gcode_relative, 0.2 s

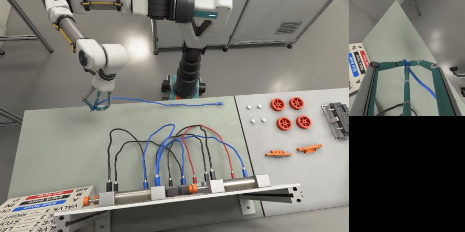R 468 -444 132, 27 -42 -86, -50 71 -50, 7, tips 0 -12 197, 8 5 198, -8 5 198. Base. Camera 797 -125 904, -38 3 -93, -6 100 6

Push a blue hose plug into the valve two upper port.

G91 G1 X5.2 Y21.7 Z18.0 A1.4 B0.5 C8.0 S58.1
